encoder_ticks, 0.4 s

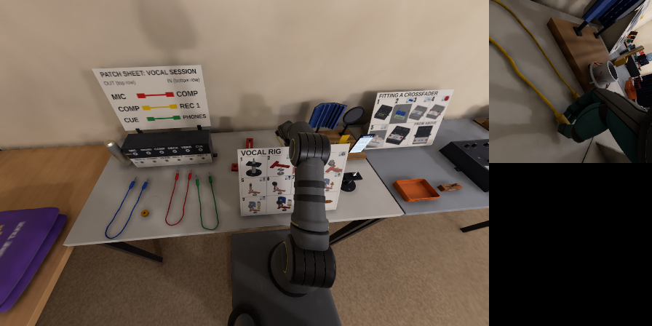R joints 10 53 1 74 -33 57 88, 544 -146 20, -18 18 -97, 13 -97 -20, 9, tips 13 27 104, 17 49 105, 4 49 105. Torso joints 574. Base. Head -5 52. Camera 15 152 699, 61 -5 -79, -9 -100 0
2160,2651,2059,2889,1674,2700,3054,9,13,27,104,17,49,105,4,49,105,574,0,0,2048,1992,2641

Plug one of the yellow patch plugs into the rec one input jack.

2163,2606,2064,2890,1687,2739,3026,0,13,35,102,17,45,103,4,44,103,574,0,0,2048,1992,2641
